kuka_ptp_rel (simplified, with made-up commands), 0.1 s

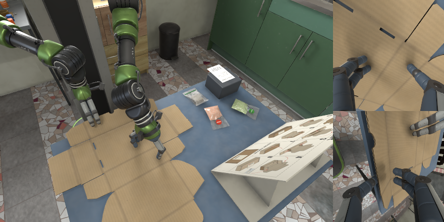R joints -40 -19 96 2 -80 40, 342 -71 50, 60 -1 -80, 80 0 60, 25, tips 0 -24 147, 12 18 147, -12 17 147. L joints -25 13 58 -38 -46 -107, 537 54 19, 3 -7 -100, 91 42 0, 83, tips 0 50 145, 12 -54 145, -12 -46 147. Torso joints 788. Base. Camera 852 -83 640, -53 36 -77, 53 85 3

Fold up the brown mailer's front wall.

R: PTP_REL {A1 2.42, A2 2.09, A3 -0.56, A4 0.82, A5 -3.00, A6 -2.27}
R: GRIP(9.3)
R: SET_thumb({thumb_x 0.0, thumb_y 1.3, thumb_z 0.0})
L: GRIP(82.6)
L: SET_thumb({thumb_x 0.0, thumb_y 1.0, thumb_z 1.0})
L: SET_middle({middle_x 0.0, middle_y -1.7, middle_z -0.7})
